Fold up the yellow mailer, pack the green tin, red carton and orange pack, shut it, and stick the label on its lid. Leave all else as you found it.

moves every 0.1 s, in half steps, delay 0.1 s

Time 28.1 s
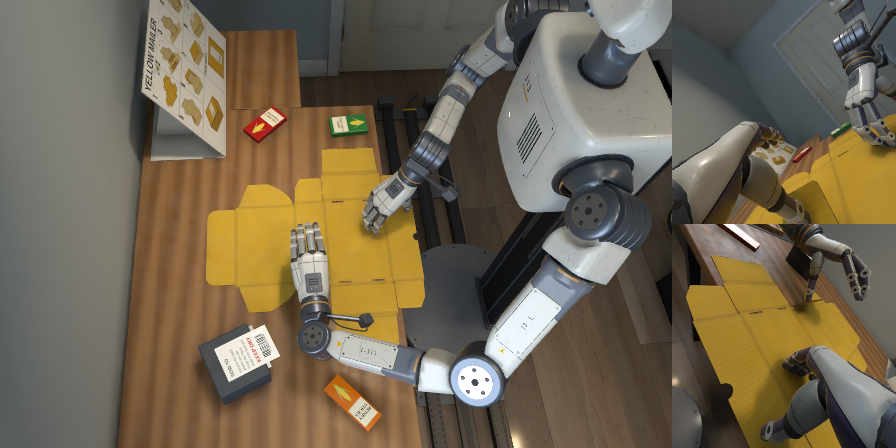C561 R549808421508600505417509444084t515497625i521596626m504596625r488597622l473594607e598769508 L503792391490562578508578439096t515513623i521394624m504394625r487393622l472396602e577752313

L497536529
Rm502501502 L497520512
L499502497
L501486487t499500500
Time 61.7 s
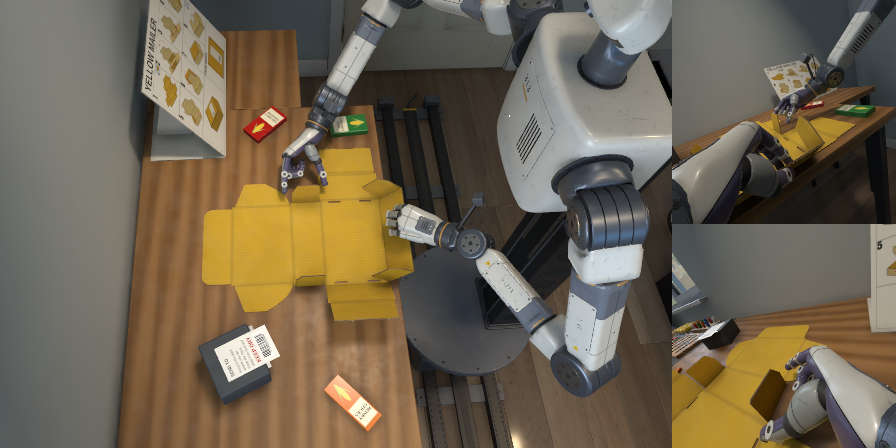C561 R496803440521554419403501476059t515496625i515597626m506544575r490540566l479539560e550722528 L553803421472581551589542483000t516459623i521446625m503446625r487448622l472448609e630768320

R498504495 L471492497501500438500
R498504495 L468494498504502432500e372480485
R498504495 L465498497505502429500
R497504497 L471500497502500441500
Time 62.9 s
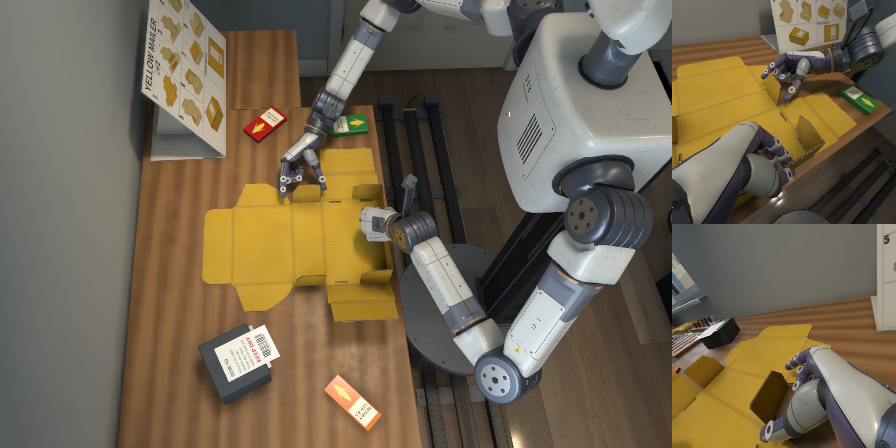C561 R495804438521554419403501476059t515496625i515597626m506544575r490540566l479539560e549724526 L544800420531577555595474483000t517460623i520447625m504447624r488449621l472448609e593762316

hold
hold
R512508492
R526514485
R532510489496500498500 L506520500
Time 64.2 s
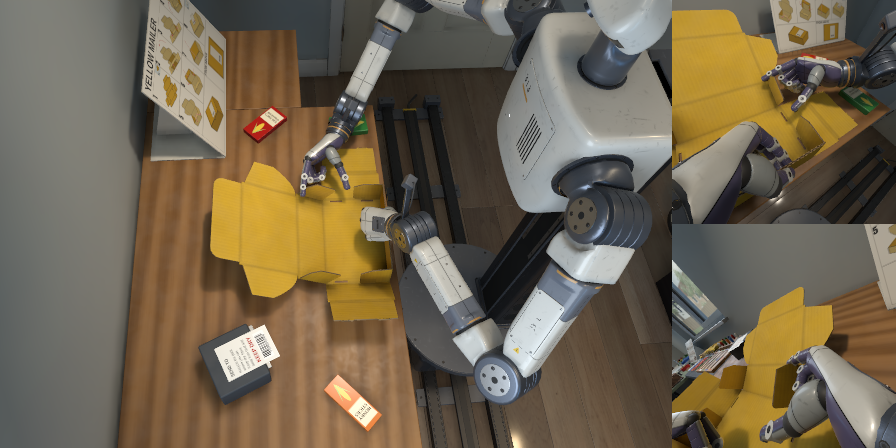C561 R510797435522532408403501477063t515496625i515604624m506544575r490540566l479539560e558728532 L544800420532577555595474482000t516460623i519447624m504447624r488449621l472448609e593762316

Ri500489502
Ri499490502
Ri499490502
hold
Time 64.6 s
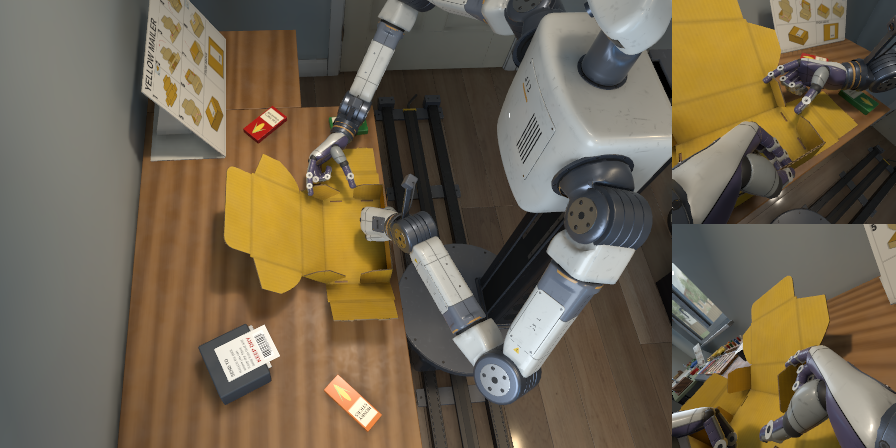C561 R513795435523528407403502476060t515496625i516599625m506544575r490540566l479539560e559728532 L544800420532577555595474482000t516460623i519447624m504447624r488449621l472448609e593762316

Ri498491502
hold
R520504499496502494500
R543500500489506489500
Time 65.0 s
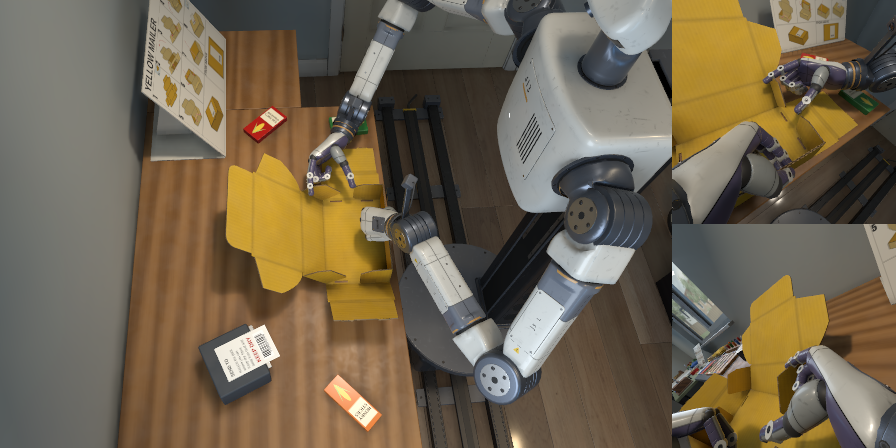C561 R512795435523528407403501476060t515496625i516598625m506544575r490540566l479539560e559728532 L544800420532577555595474482000t516460623i519447624m504447624r488449621l472448609e593762316

R563500500483512489500i498491502
R566508497482518491500e549532513
R561514494485522494500i497492501
R549518492491522496500
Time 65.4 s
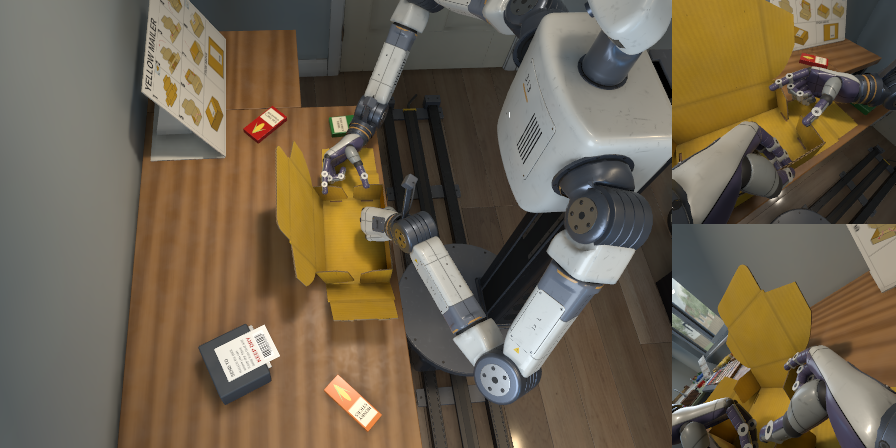C561 R522794434516517403401504484058t515496625i517595627m506544575r490540566l479539560e567731536 L544800420532577555595474482000t516460623i519447624m504447624r488449621l472448609e593762316

R533518494497516497500i497497500
R516512498499506497500i497500500
Ri497501499
Rt498499499i497501499
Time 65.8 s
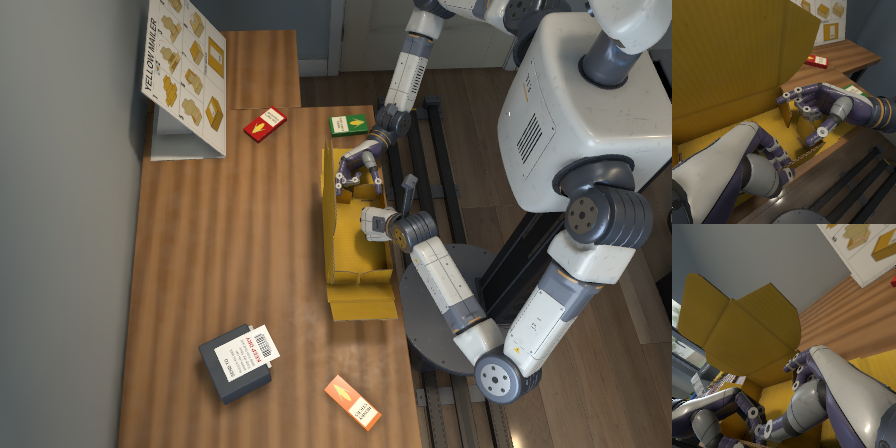C561 R528795433505512401400504495057t517497625i515593627m506544575r490540566l479539560e574736536 L544800420532577555595474482000t516460623i519447624m504447624r488449621l472448609e593762316

Rt498501500i499500500m500500499
Rt499507501i500496501m500500497r500500498l500500498
Rr500500497l501500497 L497502501500500500500
Rt498504500i499496500m500500497
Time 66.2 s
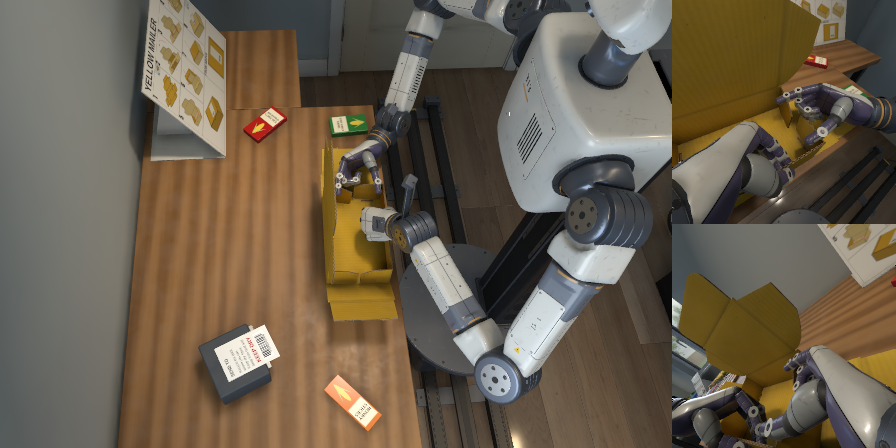C561 R529795433506512401400504495054t517500625i516594627m506544573r490540565l478539559e574736536 L544800420532577555595474482000t516460623i519447624m504447624r488449621l472448609e593762316

Rm500500497r500500497l501501497
Rm500500497r500500497
L498500499500500500500
Rm500500497r500500497l500500498
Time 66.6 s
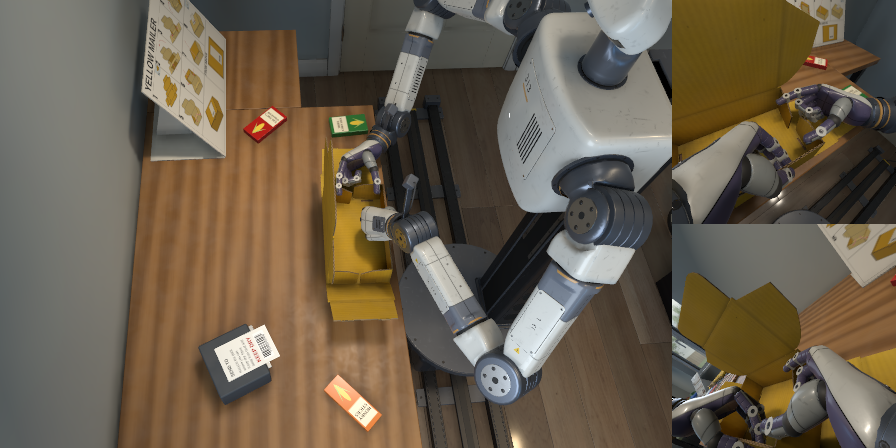C561 R529795433506512401400504495051t518502625i517592626m506544569r490540561l479540555e574736537 L544800420531577555595475482000t516460623i519447624m504447624r487449621l472448609e593762316

hold
hold
Rm500501498r500501499l500501499 L499502502t504469484
R501508498500500500500t497499500i498500500 L500510500498500495500t502484493i501508496m500504498r500502499
R501508498500500504500t497498500i498502500m501500500 L502518501497498492500t500501500i500499500m500499500r500499500
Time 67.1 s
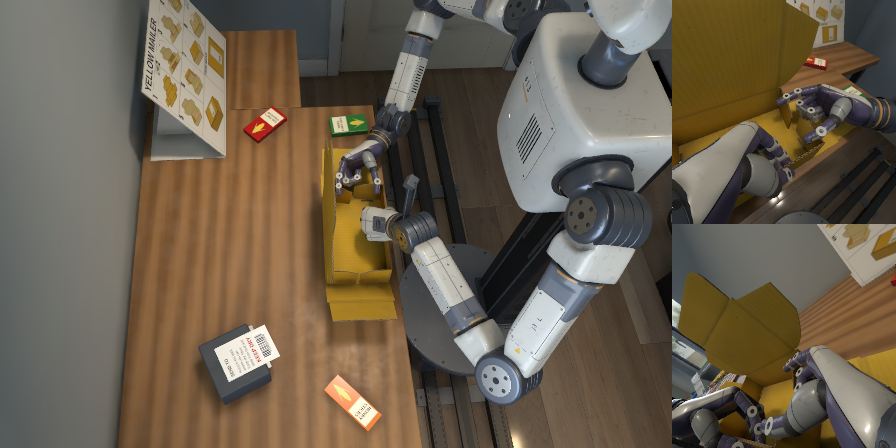C561 R528795433506512401400504495051t518502625i517592626m506544566r490541559l479541553e574736537 L544800420531577555595475482000t516460623i519447624m504447624r487449621l472448609e593762316

R501508498500500506500t497497500m500499502r499501501l500499501 L503516499t500502500i500497500m500497500r500497500l500497500
R500508500500500504500i499502500m500499503r500500503l500499502 L503504499t500504500i499495501m500495501r500495500l500495500
R500506500501500503500t496499499m500500503l500499503 L502460501t499511500i499487501m500490500r500484501l500483500
Rt495503500i499498500 L500422500500502500500t499522500i500477500m500478500r500475500l500476500
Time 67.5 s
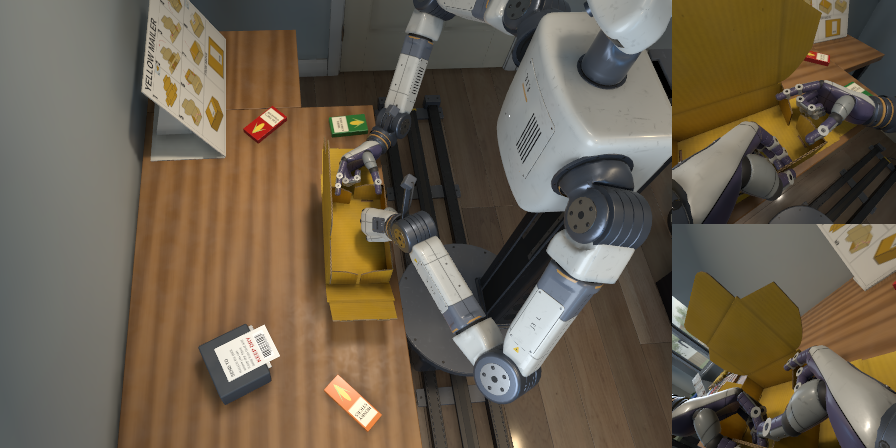C561 R528795433505513401400500495057t520498625i516596626m506544568r490541560l478540554e574737536 L545800420533577554594472483006t516464623i519443625m504443625r487445621l472444609e593762316

Rt495507501i499492501m499500500r500500499l501500500 L501422492498506506500t499518501i502482500m500482500r500481500
Rt495506501i499494501m500500497r499501498l501501498 L501444481495514513500i502490500m500488501r500489500l501488500
Rt495503500i499498500 L505458465491526522500
Rt496500499i499501499m500500499 L508462449487536532500i501500500
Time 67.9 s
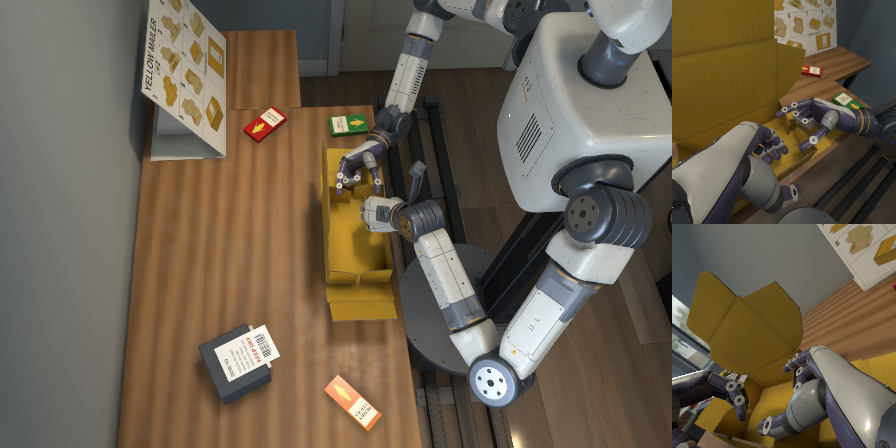C561 R528795433505513401400500495052t520501626i516592627m506544567r490541560l479540555e574737536 L545786417531581550595478477045t515483624i520423625m504424625r487423622l472421609e589759314

Rt495499499i499502499m500500501 L513466432483546543500i501500500
Rt495498500m500500502r500499501l500499501 L515468420480552548500
Rt495498500i498502500m500500503r500499502l500499502 L517472410482556551500
Rr500499503 L518478402483558552500
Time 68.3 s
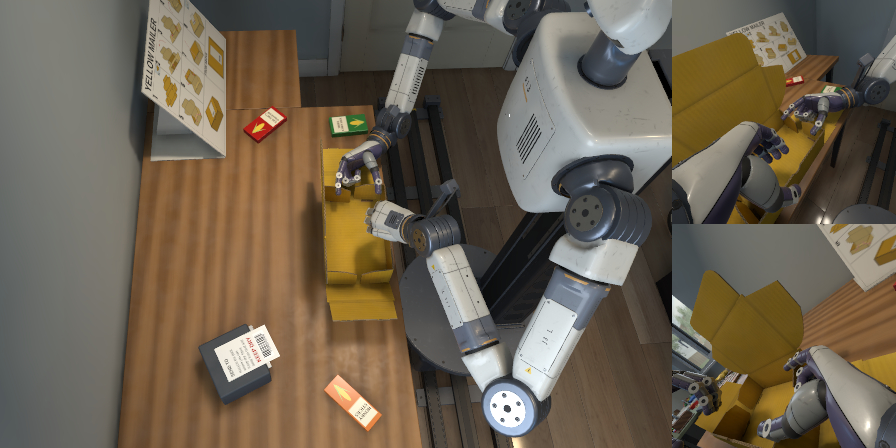C561 R528795433505513401400500495056t520498625i517595626m506544568r490541560l479540554e574737536 L547779402517594531585502448045t515484624i521423625m504423625r487423622l473421609e590747299

R500508500t495500500i498501500m500500503l501500502 L518484397487554549500
Rr500500502 L517488399491550544500
Rl500500501 L512494412498538532500
Rt496503500i499497500 L508498428503526520500
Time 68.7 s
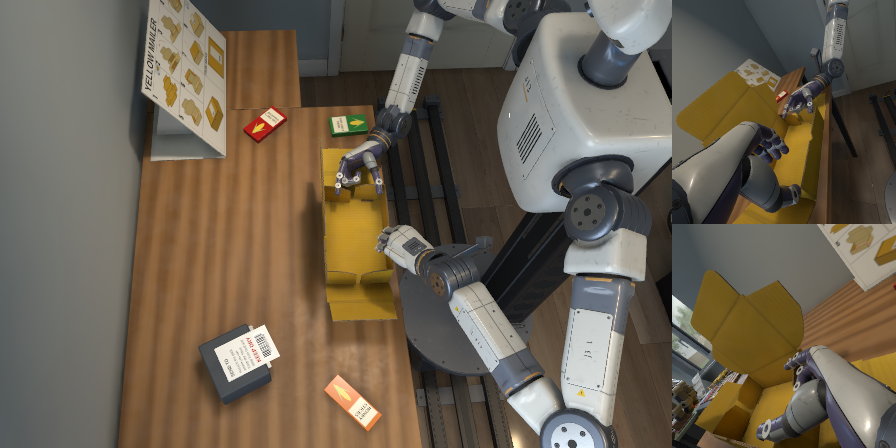C561 R529795433505513401400500495059t520496625i516597626m506544571r490541563l479540557e574737536 L551776380493598520556520420045t515484624i521423625m504423625r487423622l473421610e602723281

Rt496506501i499495501m500500498r500500499l500500499 L504500437505520515500
Rm500500497r500501497l501500498 L499500448507516509500
Rt495503500i498498500m500500497 L495502459510510506500
Rt495501500 L493504465511506505500
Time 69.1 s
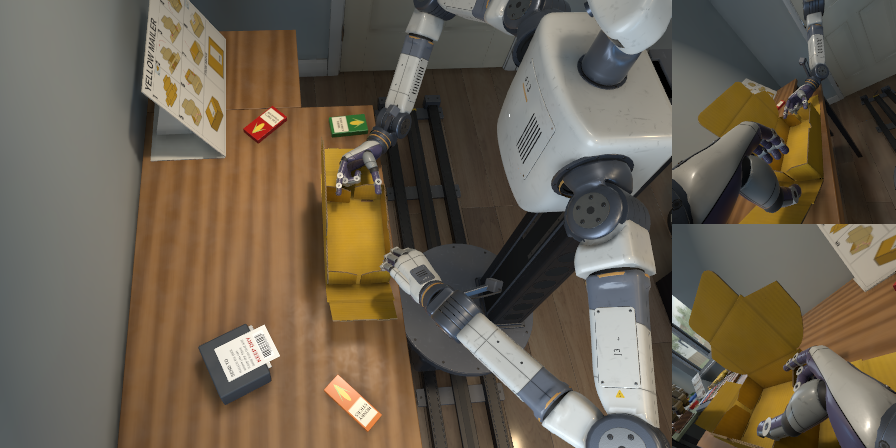C561 R529795433505513401400500495055t520499625i517594627m506544569r490541561l479540556e574737536 L551775368487596526543529414045t515484624i521423625m504423625r487423622l473421610e612706275

Rt495502500 L493506465511506505500
Rt495501500i499500500 L492504467511506505500
Rt495500500i499501500m500500501 L494502467511506505500
Rt495499500i499502500r500500501l500500501 L494502467510506506500
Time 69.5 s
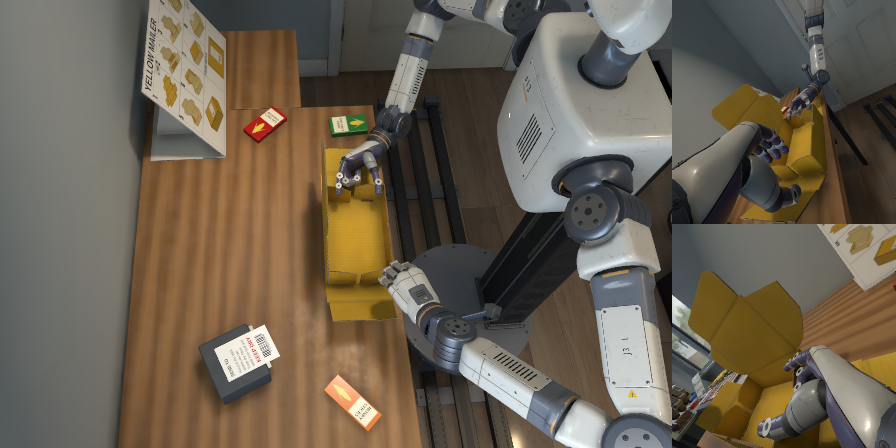C561 R529795433505513401400500495055t520499625i516594626m506544568r490541561l479540555e574737536 L550776361485593534538537415045t515484624i521423625m504423625r487423622l473421610e615703275

Rm500500502r500499502 L493502469510506506500
Rm500500502l500500502 L492504467513506505500
Rt495505500i498495500m500500501l500500501 L488506465516506504500
Rt496510501i499490501m500500498r500501498l500500498 L485506464517506505500e506518502
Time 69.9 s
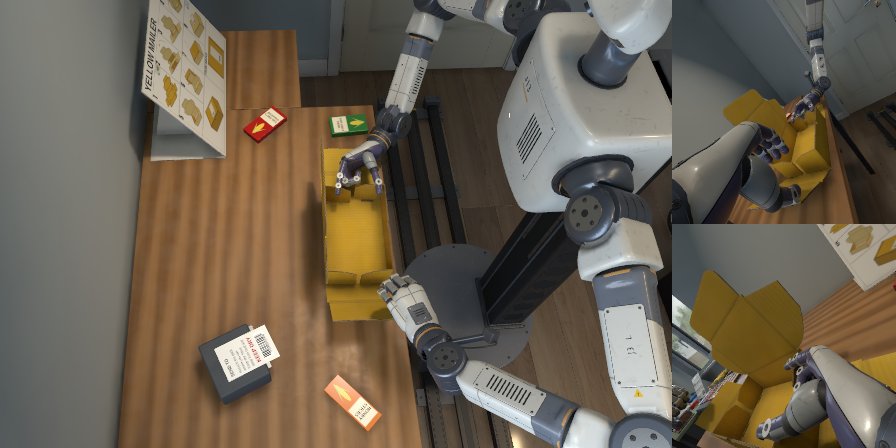C561 R528795433505513401400500495058t520497625i517596626m506544570r490541562l479540557e574737536 L548777355483589542533546417045t515484624i521423625m504423625r487423622l473421610e617701274

Rt496511501i499490501m500500497r500500497 L486506466517506507500e511532505
Rt495506500i499496500m500500497l501501498 L489508463515506506500e519544508
Rt495500500i499501500m500500497r500501497l501501498 L487506462516506504500e516546509
Rt495497499i499504499r500501498 L487506462516506504500e510540508
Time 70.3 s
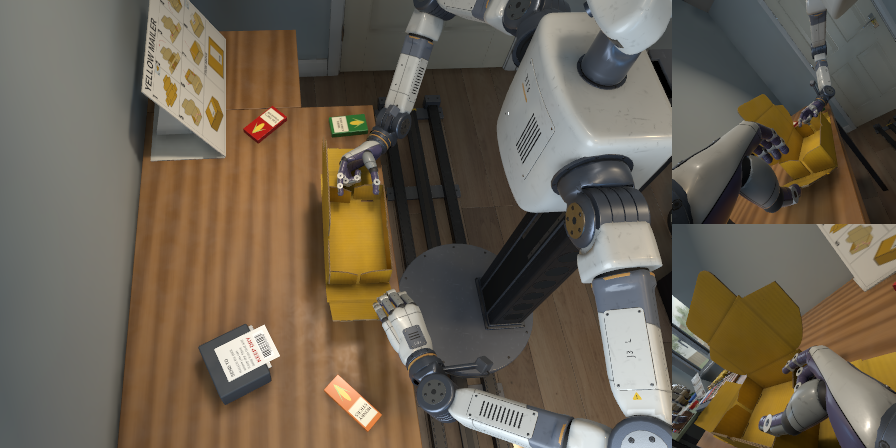C561 R528795433505513401400500495047t520505626i517589627m506544567r490541560l479540554e574737536 L545777348481583553527556422045t515484624i521423625m504423625r487423622l473421610e620707275

Rt495496499i499504499m500500499r500501500 L484506459517506507500e504546510
Rt495497499i499503499m500500502r500500502l500499501 L474516437529508509500e502592527
Rt494497500i498503500m500500503r500499503l500499502 L468526420539512511500e493636549
Ri498502500m500500504r500499503l500499503 L474538437531510508500e485626554
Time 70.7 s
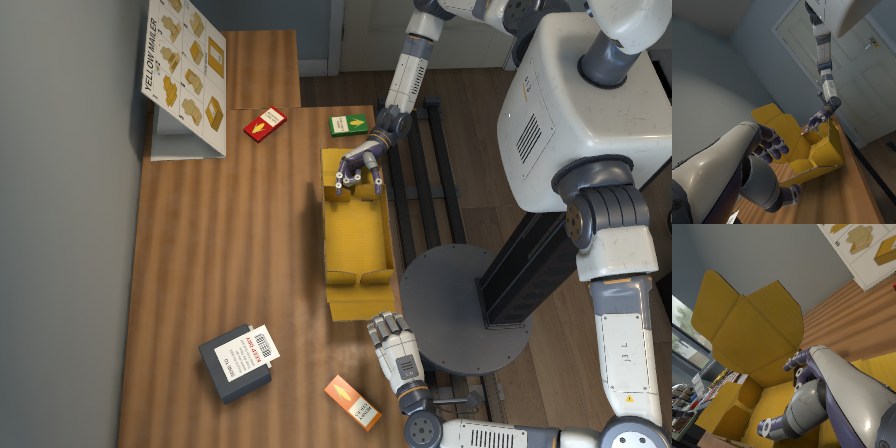C561 R529795433505513401400500495055t520499625i517594626m506544567r490542560l479540554e574737536 L541779337480571568520571432045t515484624i521423625m504423625r487423622l473421610e621719278

Rt495499500i498501500m500500503 L485548472517506505500e482594549
Rm500500503r500500502l500500502 L491568511e487586553
Rt495505500i498496500m500500501 L495582533e490586561
Rm500500499r500500499l500500499 L497560529e495558545
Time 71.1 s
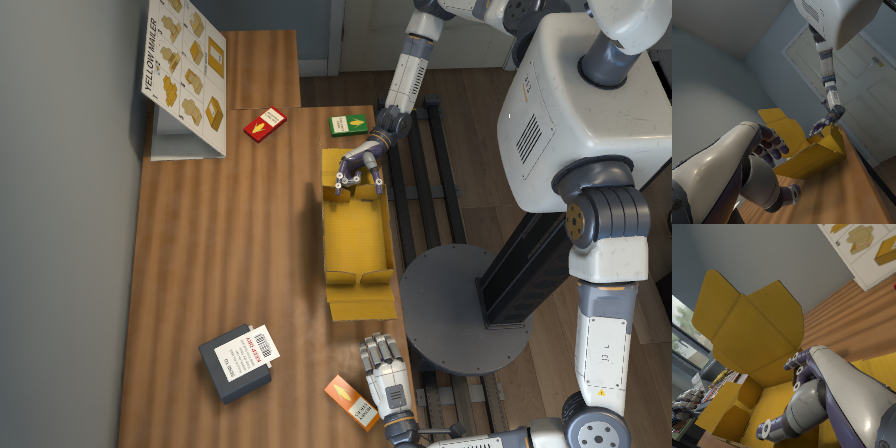C561 R529795433505513401400500495058t520497625i517596626m506544571r490541563l478540557e574737536 L539790333480561576515579440045t515484624i521423625m504423625r487423622l473421610e619741289

Ri498497500m500500498
Rt495501500i498501500
Rt495499500
Ri499502499m500500501r500500501l501500501
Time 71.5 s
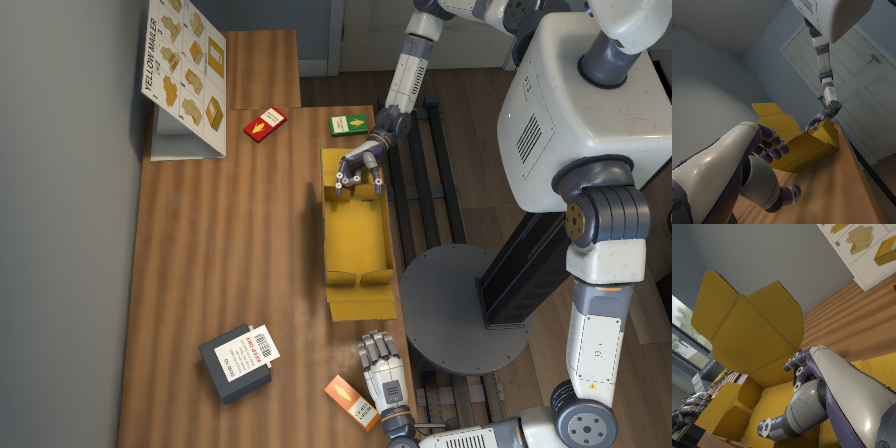C561 R528795433505513401400500495055t520499625i517594626m506544569r490541561l478540555e574737536 L539795336480562576515579440045t515484624i521423625m504423625r487423622l473421610e618749295

Rt495499500
Ri498501499m500500502r500500502l501500502 L497500501501500498500
Rt495500500
Rt495500500i498501500m500500502
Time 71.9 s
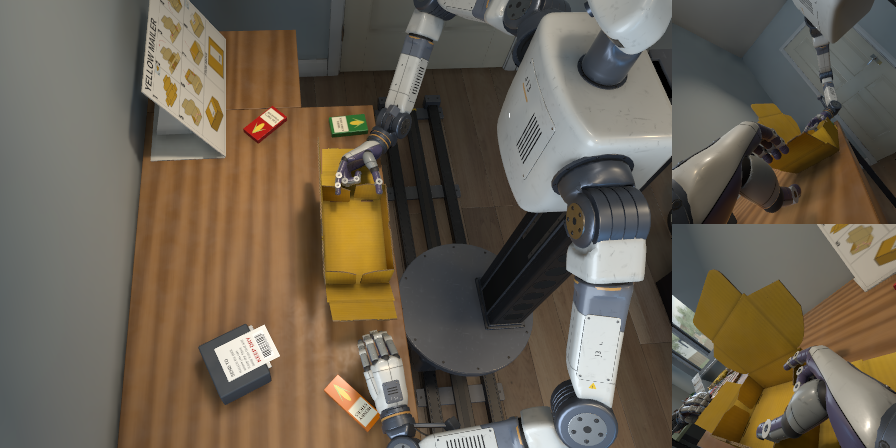C561 R529795433505513401400500495058t520497625i517595626m506544571r490541563l479539557e574737536 L538795336481562576515579440045t515484624i521423625m504423625r487423622l473421610e618749295

Rr500500501l500500501 L499502508t500507500i500492500m500492500r500493500l500495500
L495502535e510520519
L491500559504502502500i500494500l500495500e508532529
L490490572514508503500l500496500
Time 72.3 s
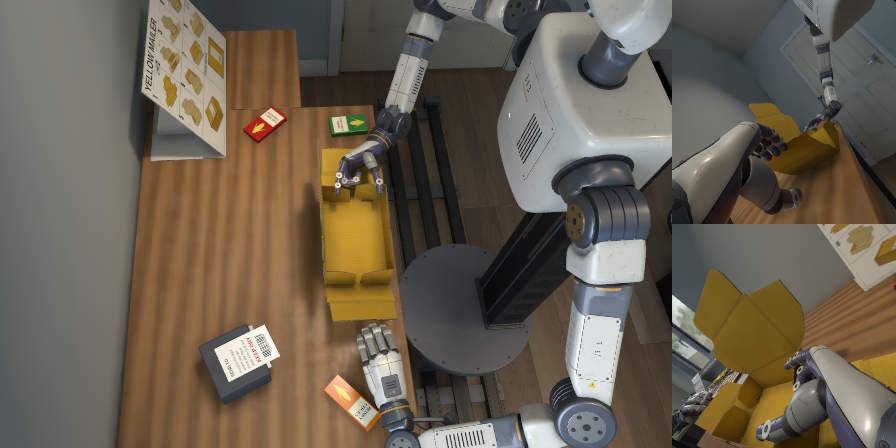C561 R529795433505513401400500495060t520496625i517597626m506544572r490541564l479539558e574737536 L538795340481561577515579440058t515489624i521417625m504417625r487417622l473416610e618750296

Ri498500500m500500501 L489478571518514503500
L490470567514516503500
Rr500500501 L491468565506514502500
Rt495502500i498499500 L492472568500512500500
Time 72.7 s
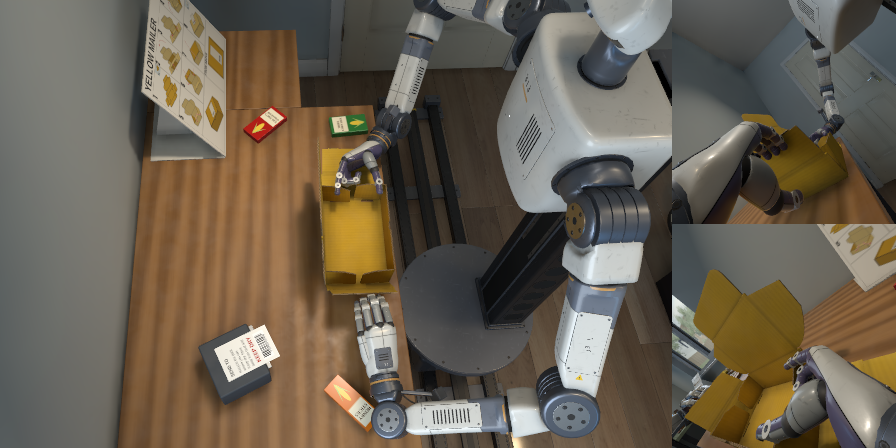C561 R528795433505513401400500495060t520496625i517597626m506544573r490541564l479539558e574737536 L536790355487553584508585447060t515490624i521416625m504415625r487416622l473413610e616756302

Rt495503500i498498500m500500499r499500500 L492478568498510499500e482506508
Ri498497500m500500498r500500498l500500499 L491484570496510498500m501500500e479506509
Ri498498500 L491490570494510500500e478508513
Rt495501500i498500500 L493498571489506500500e482508512
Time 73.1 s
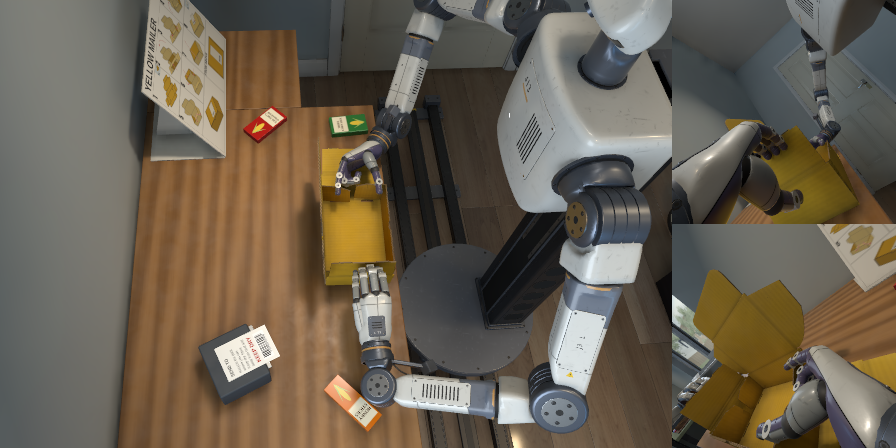C561 R528795433505513401400500495058t520497625i517595626m506544572r490541564l479540558e574737536 L535786369494555583504583445060t515491624i521416625m504415625r487416622l473413610e612758304

L495504567484502498500e487504506
Ri498501500 L496512557475500498500m499500500
Rt495500500m500500501r500500501 L496516546462500498500i500498500
Rl500500501 L497518533450500497500i500499500
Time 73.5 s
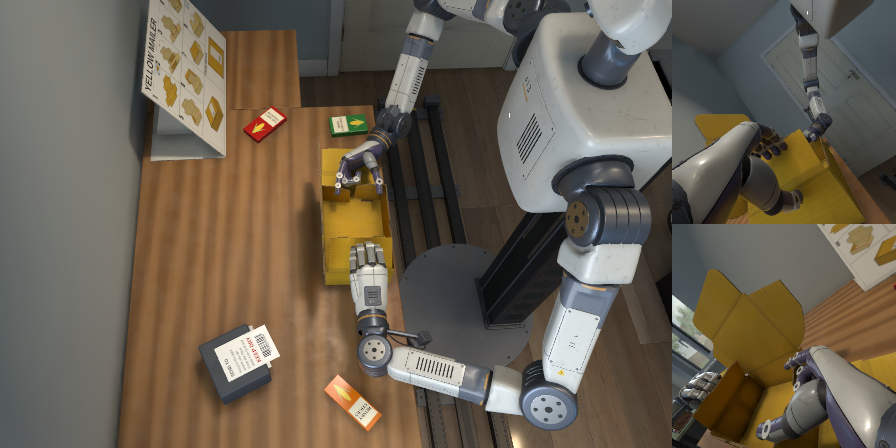C561 R529795433505513401400500495059t520497624i517597626m506544571r491541563l479539557e574737536 L535788382496567574503574433059t515491624i521416625m504417625r487416622l473413610e609759306

L497518524441500498500
L497518518441500498500
L497514514449498499500
L498508506470498499500
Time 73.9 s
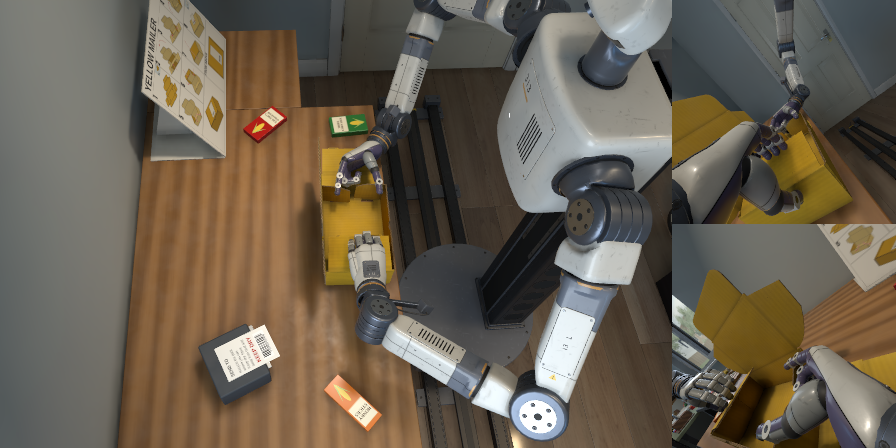C561 R529795433505513401400500495060t520496624i517597626m506544572r491541564l479539558e574737536 L534792385498591542504542409060t515491624i521415625m504416625r487416622l473413610e601752300

Rt495502500
L500504500498500499500m500499500
hold
Rt495501500 L498502499
